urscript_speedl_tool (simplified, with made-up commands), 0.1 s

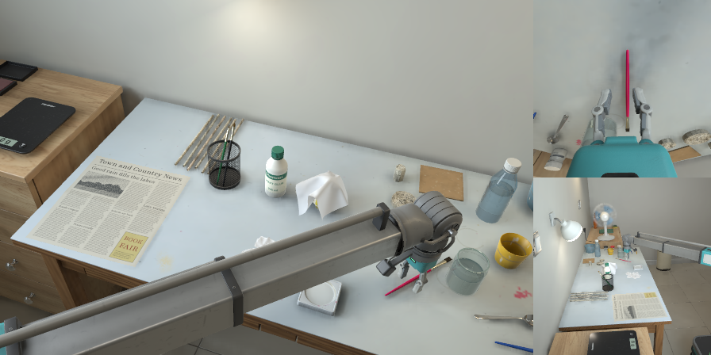R 322 813 585, 0 100 0, -54 0 84, 30. Camera 843, 2 68 74, 100 -3 0

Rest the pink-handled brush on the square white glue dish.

speedl(in_tool([-0.077, 0.014, -0.001, 0.00, 0.00, 0.00]), a=5)
rq_move(146)
